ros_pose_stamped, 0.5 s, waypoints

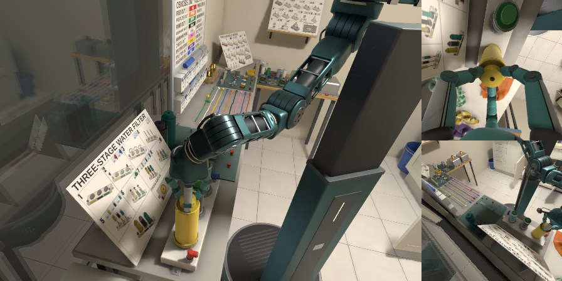R -133 541 199, 0 0 -100, -72 -69 0, 35, tips 0 -26 152, 22 13 151, -22 13 152. Base. Camera -564 664 697, 77 -30 -56, -31 -95 9
pose: {position: {x: -0.1334, y: 0.5408, z: 0.1994}, orientation: {x: -0.921, y: 0.391, z: 0.001, w: 0.000}}
gripper: {position: 0.0351}
thumb: {thumb_x: 0.0000, thumb_y: -0.0259, thumb_z: 0.1516}
index: {index_x: 0.0225, index_y: 0.0130, index_z: 0.1513}
middle: {middle_x: -0.0223, middle_y: 0.0129, middle_z: 0.1518}
base: {forward: 0.0000, left: 0.0000, turn_left: 0.000}

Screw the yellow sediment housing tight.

pose: {position: {x: -0.1338, y: 0.5410, z: 0.2001}, orientation: {x: -0.850, y: 0.527, z: 0.001, w: -0.001}}
gripper: {position: 0.0449}
thumb: {thumb_x: 0.0000, thumb_y: -0.0321, thumb_z: 0.1518}
index: {index_x: 0.0274, index_y: 0.0161, index_z: 0.1516}
middle: {middle_x: -0.0269, middle_y: 0.0158, middle_z: 0.1520}
base: {forward: 0.0003, left: 0.0000, turn_left: 0.000}
